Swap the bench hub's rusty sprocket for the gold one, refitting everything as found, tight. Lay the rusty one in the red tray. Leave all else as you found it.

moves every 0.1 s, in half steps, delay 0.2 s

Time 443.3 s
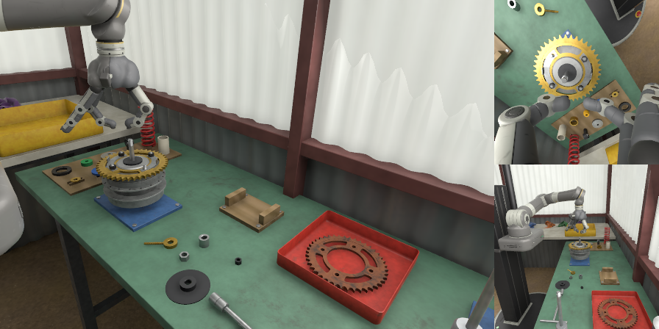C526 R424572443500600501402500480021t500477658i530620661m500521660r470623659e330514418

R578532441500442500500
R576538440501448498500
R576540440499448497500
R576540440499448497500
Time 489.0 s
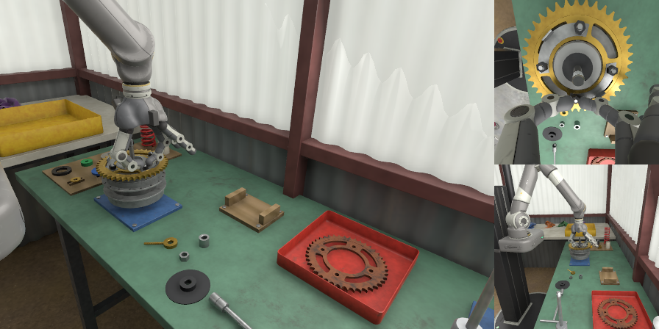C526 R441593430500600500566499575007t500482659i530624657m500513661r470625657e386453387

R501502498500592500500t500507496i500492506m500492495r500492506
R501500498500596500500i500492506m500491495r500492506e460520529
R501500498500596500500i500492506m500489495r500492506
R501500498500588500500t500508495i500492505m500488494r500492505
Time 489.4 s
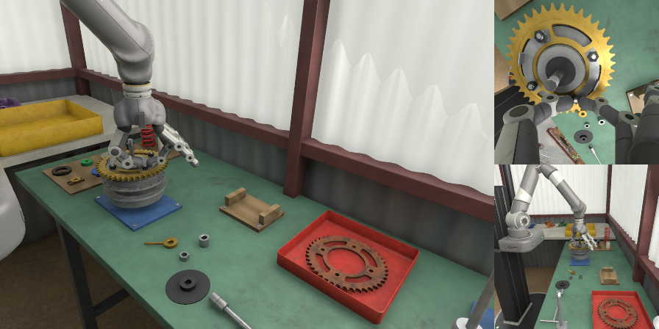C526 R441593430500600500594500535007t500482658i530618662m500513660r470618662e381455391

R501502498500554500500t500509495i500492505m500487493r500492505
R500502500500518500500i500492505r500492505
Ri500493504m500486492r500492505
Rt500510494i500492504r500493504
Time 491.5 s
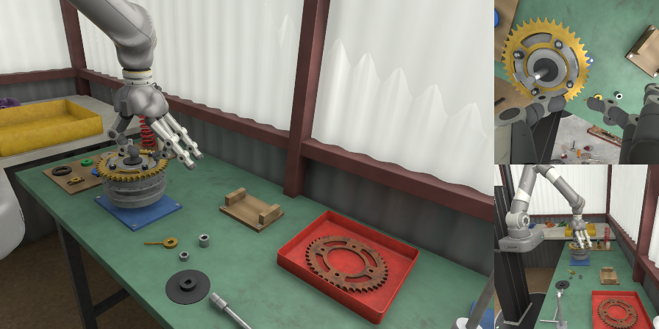C526 R445584423500600500598500482034t500470658i530620661m500528660r470624658e375454387

R550532415500484500500
R549530416500484500500
R547528418498486499500e553506509
R545528421498486499500e550512516
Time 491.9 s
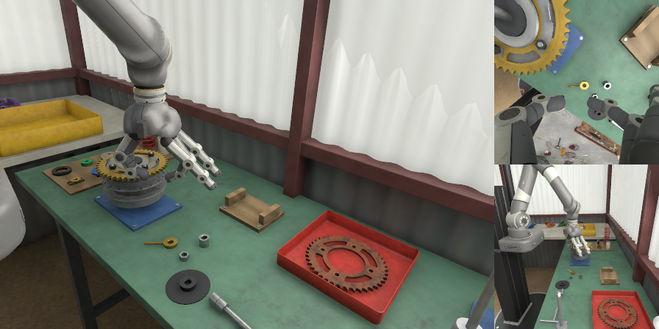C526 R454589407500600500600500494035t500469658i530624657m500528660r470625657e388451384

R544528423498484499500e557512513
R546530424498484499500e565512505
R544530425501486498500e567512499
R541536432501486498500e568520508
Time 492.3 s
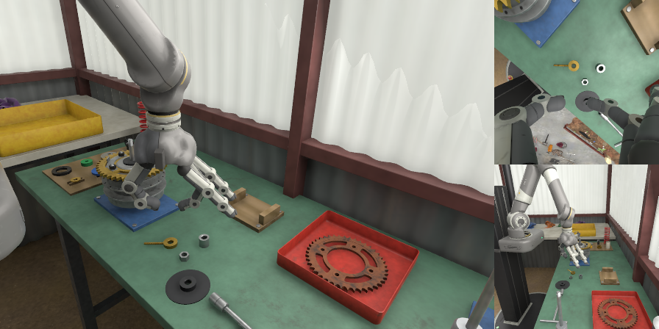C526 R466596386500600500600500508035t500469658i530625657m500528660r470625657e401453386

R533552440500484500500e575534522
R528562453498484499500e577538518
R515560474499488497500e566532508
R505548489501492498500
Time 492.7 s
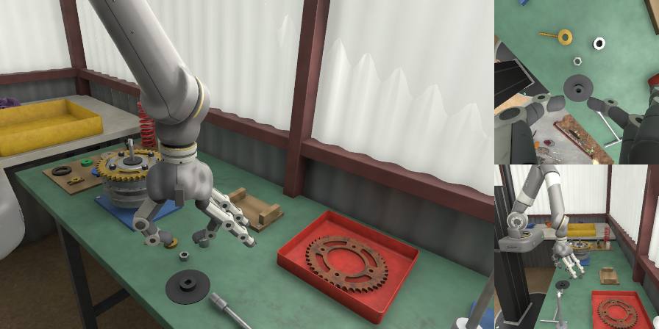C526 R475605371499600500598500519035t500469658i530625657m500528660r470625657e417458389

R502526496
R502506501501498498500
hold
R498498499500500500500
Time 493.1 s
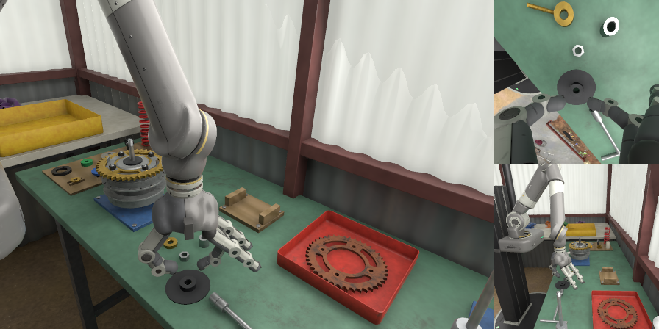C526 R477616367500600500597500526035t500469658i530625657m500528660r470625657e429464390

hold
hold
R500514500
R502530501
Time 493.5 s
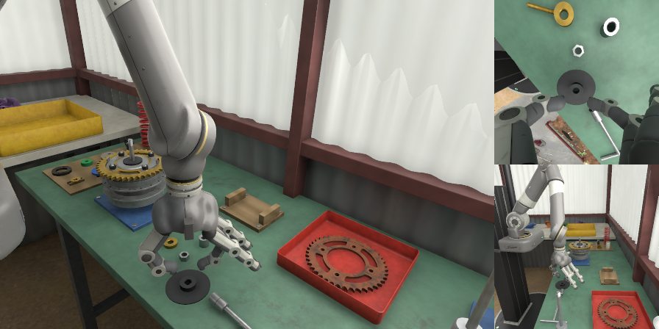C526 R477616368500600500596500526035t500469658i530625657m500528660r470625657e428463389

R502534501
R500528500
R498522499
R497516501
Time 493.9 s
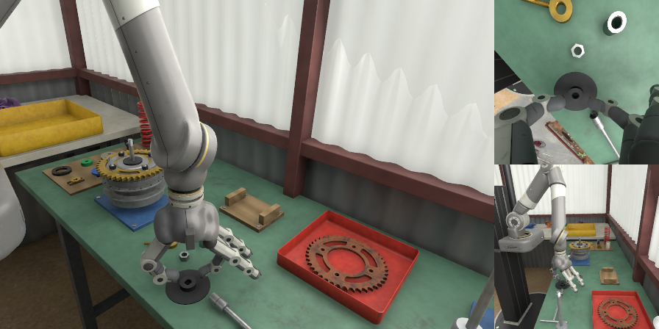C526 R477622368500600500596500526035t500469658i530625657m500528660r470625657e433466390

R500508500
R500502500
hold
hold
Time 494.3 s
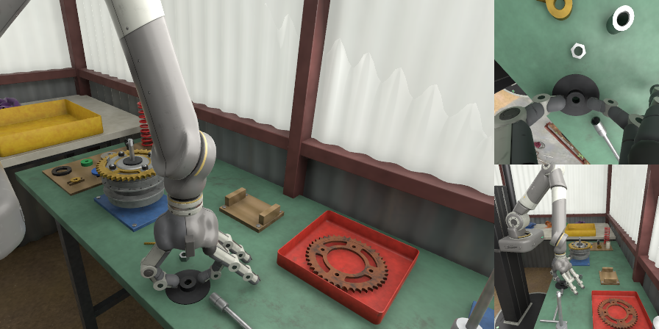C526 R477625368500600500596500526035t500469658i530625657m500528660r470625657e436468390

Rt500505500m500494499
hold
Rt500505500
Rt500503500m500495500
Rt500498500m500495500
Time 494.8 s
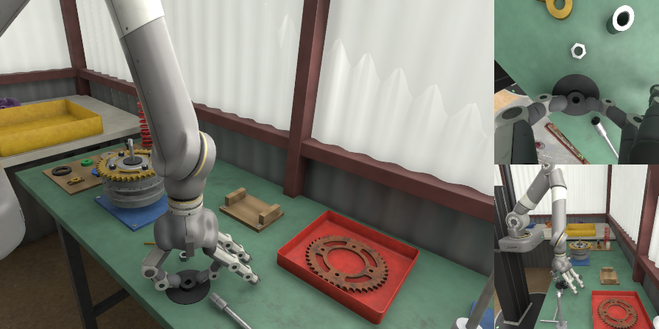C526 R477625368500600500596500526027t500473658i530625657m500523660r470625657e436468390

Rt500499500m500499500
Rt500502499i500496503m500496498r500496503
Ri500494505m500498498r500493506
Rt500505498i500494505m500496498r500493506
Ri500495504m500495498r500493505
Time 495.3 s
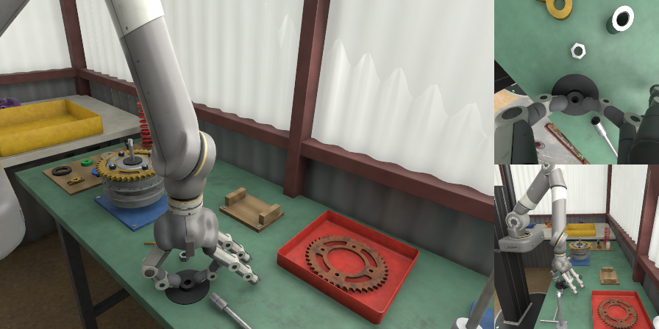C526 R477625368500600500596500526024t500473658i530624657m500520660r470624658e436468390

Rt500505498i500494505m500493498r500493505
Ri500493505m500493497r500493505
Rt500506498i500493505m500492497r500493505
R500494500t500507497i500492505m500491496r500493505
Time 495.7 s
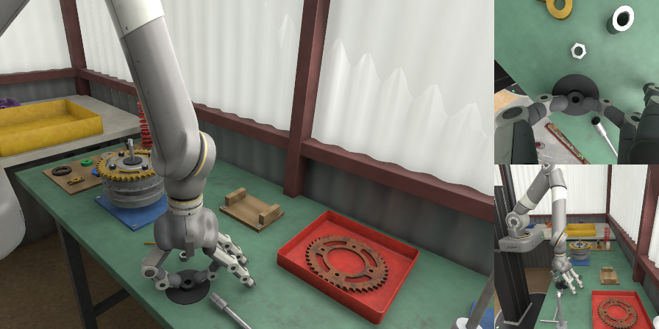C526 R477625368500600500596500526024t500473658i530617663m500521660r470614665e436468390

R500482500i500492505m500490496r500493504
R499460502500502500500t500508497i500492505m500489495
R497434503500506500500t500508496i500493504m500488494r500495502
R488418519500508500500t500509496i500494503m500487494r500495503
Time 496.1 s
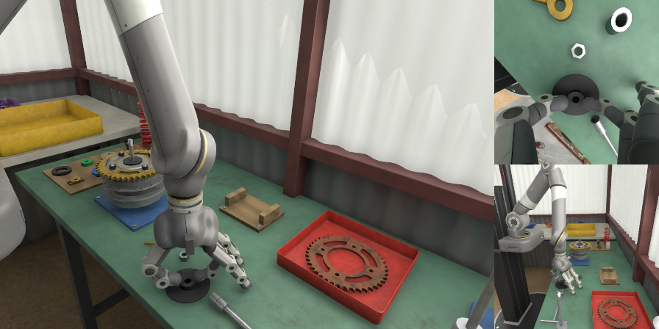C526 R477623368500600500596500526024t500474658i530608669m500521660r470606671e435467390

R476416538500512500500i500494503m500486494r500494503e410448472
R464428557497514501500e413448454
R455442568497514501500i500496502m500486493r500495502e426456448
R451452577500514500500e438464446
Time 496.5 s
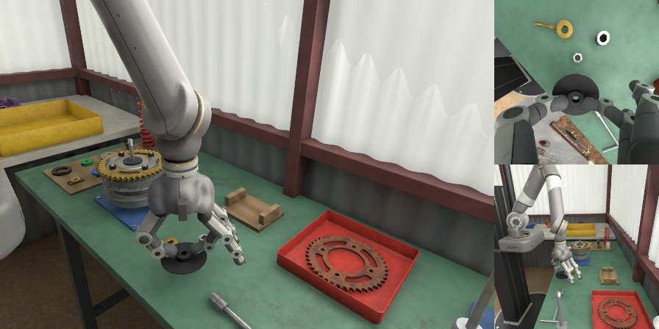C526 R474606372501600501598499520023t500474658i530600674m500521661r470600674e418457386

R450456581500514500500e446472452
R448456578499514502500e449482462
R448456580499514502500
R448456580502512501500
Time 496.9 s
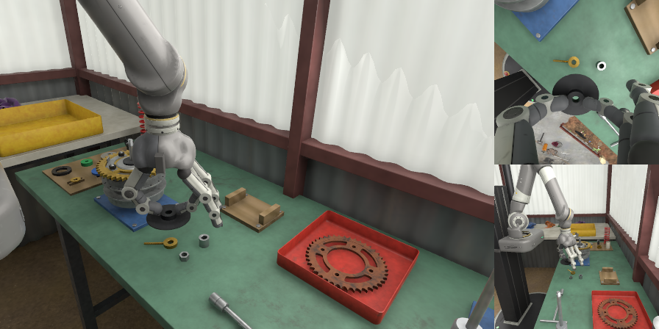C526 R464595388501600500600499509023t500474658i530596675m500521661r470596676e403449374

R448456580502512501500i500498501
R448458578499514502500
R448458580499514502500
R448456580502514501500
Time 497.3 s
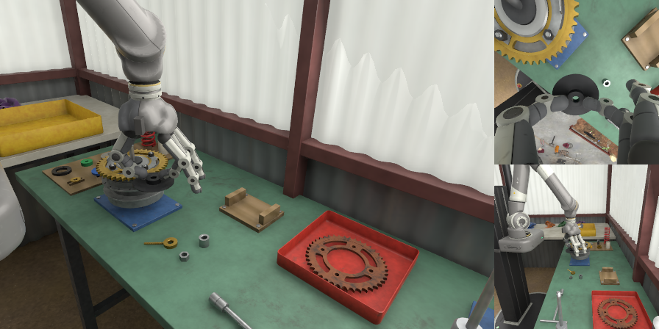C526 R452585406501600500600499500023t500474658i530596676m500521661r470595676e394446366

R448456578502514501500
R448458578502512501500
R448462580501512503500
R456482564499512502500
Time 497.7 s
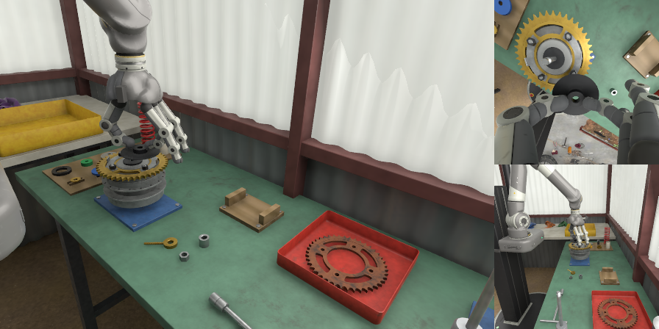C526 R442577422501600500599499490023t500474658i530595676m500521661r470595676e391445364

R473516541500512500500
R487528521502508501500
R498516506502504501500
hold
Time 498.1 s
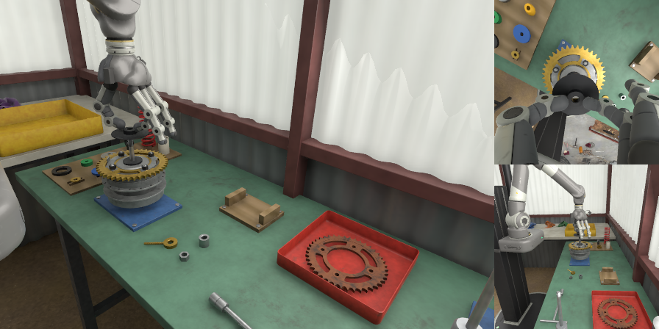C526 R431573438501600499598499479023t500474658i530595676m500521661r470595676e387446370

hold
hold
R500502500
R498504499
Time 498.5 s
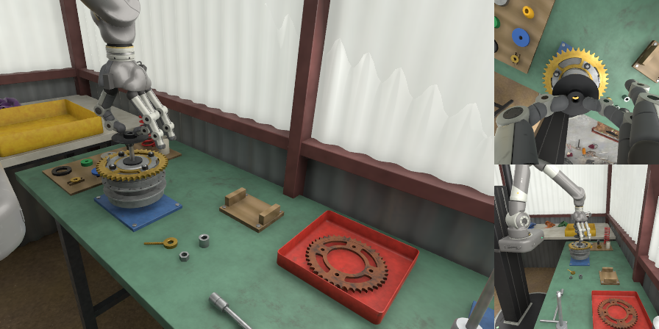C526 R431575438500600500597500477023t500474658i530594676m500521661r470595676e387447372

R499506497
R501510498
hold
hold
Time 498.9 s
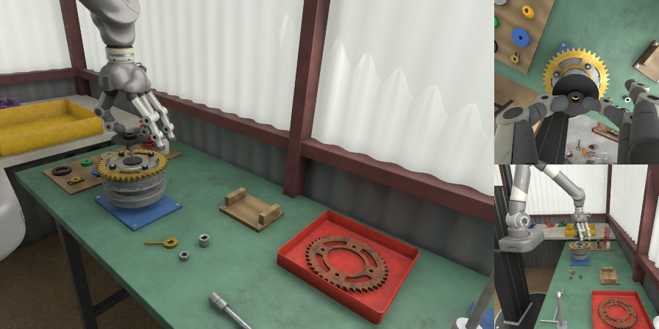C526 R430576438500600500597500477023t500474658i530594676m500521661r470595676e387447373

hold
hold
hold
R500520500e489506521
R500540500
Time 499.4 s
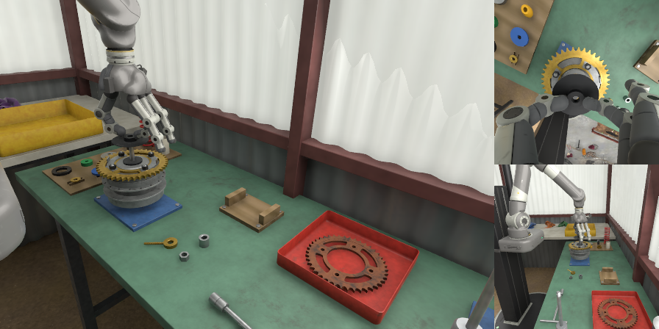C526 R430577438500600500597500477023t500474658i530594676m500521661r470595676e386447373

R499550502
R501546498
R501534498
R500522500
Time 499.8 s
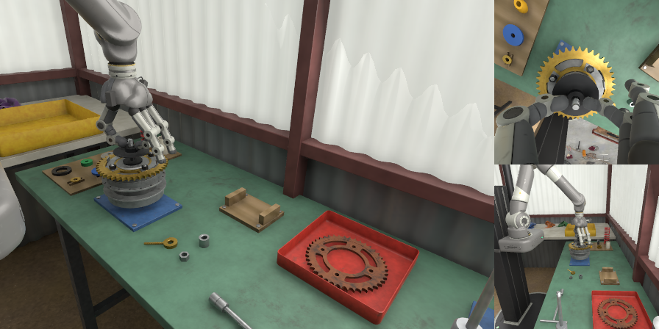C526 R430585438500600500597500477023t500474659i530594676m500521661r470595676e384450380

R500510500
R500502500
hold
hold
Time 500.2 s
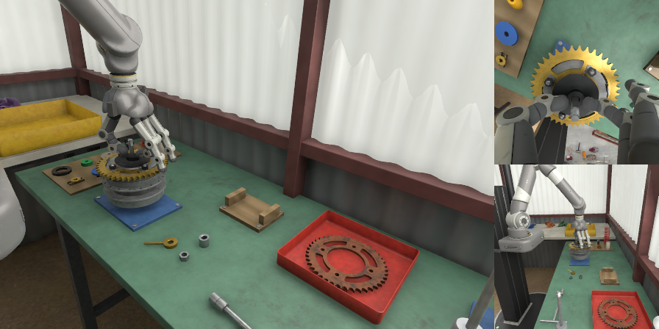C526 R431590438500600500597500477023t500474659i530594676m500521661r470595676e384452385

Rt500504498m500493496
Rt500500499m500499500
Rt500498500m500502500
R500500500t500497500m500503500
Rt500496500i500502499m500506500r500502499
Ri500515492m500506500r500514493
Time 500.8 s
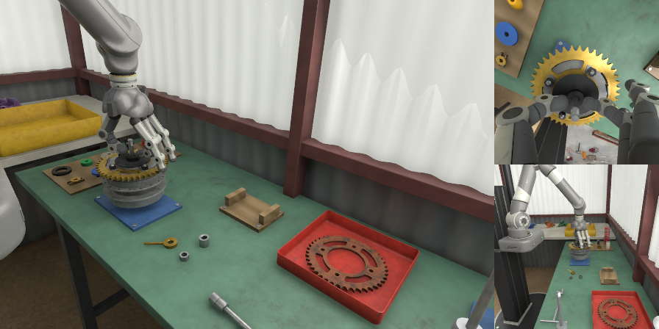C526 R431590438500600500597500477025t500473658i530594676m500521661r470595676e384452385

Ri500520489r500520489
Ri500520488m500502499r500519488
R500496500t500502500i500516489m500499499r500515489
R500476500i500510491r500511492
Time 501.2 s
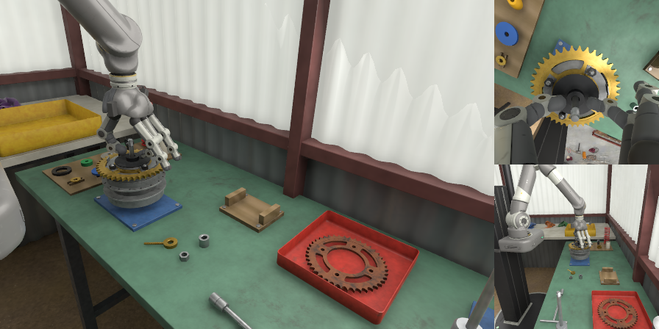C526 R430590438500600500597500477033t500470658i530607670m500527661r470607670e384452385

R500452500i500506494r500507494
R501426498i500505496r500503497
R507414494i500503497r500502498
R529432477
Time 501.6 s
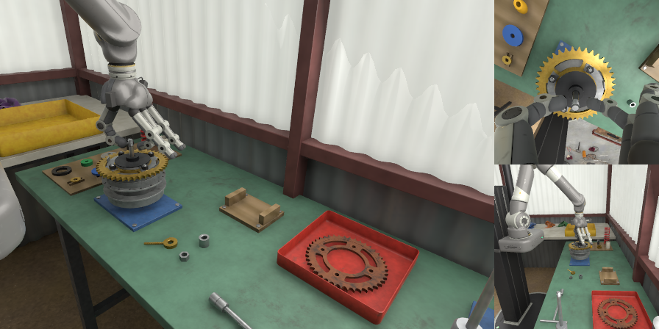C526 R430582438500600500597500477031t500472658i530619662m500526660r470622659e385450380

R553466459i500505496
R566508449i500503497
R570538446
R569552448i500505496
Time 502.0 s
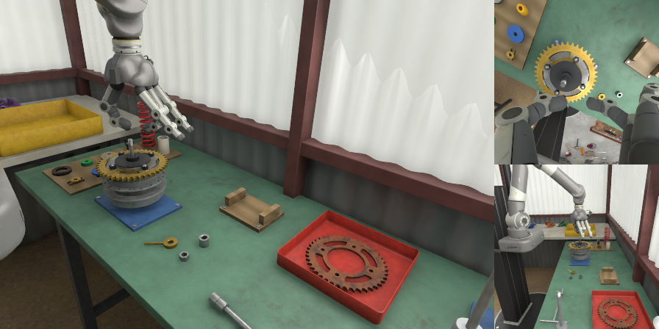C526 R437571434500600500597500478031t500472658i530619662m500526660r470622659e389445367

R570554446i500503497
R570552446
R570552445i500505496e531522552
R570552446i500503497
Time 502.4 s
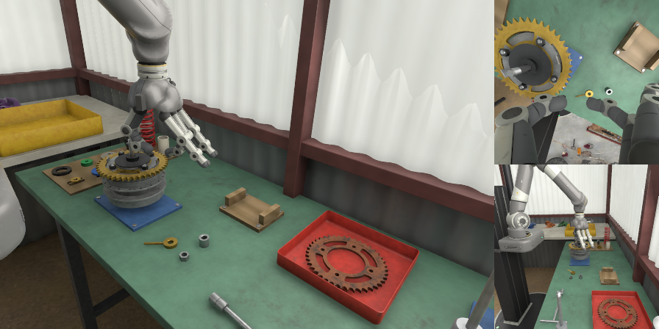C526 R454582420500600500597500478031t500472658i530619662m500526660r470623659e393448375

R569552448
R567554447i500505496
R564558449i500503497
R554568457
